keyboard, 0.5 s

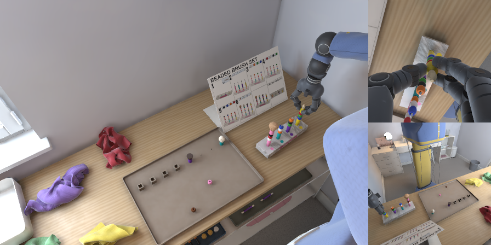R 480 1100 917, -1 100 1, 79 1 -61, 5, tips 0 -15 175, 15 13 177, -15 13 176. Base. Camera 1258, -5 79 61, 100 6 0

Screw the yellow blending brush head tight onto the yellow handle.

> d1 w1 k1 e51 x5 thumb 0 -1 0 middle 0 1 0
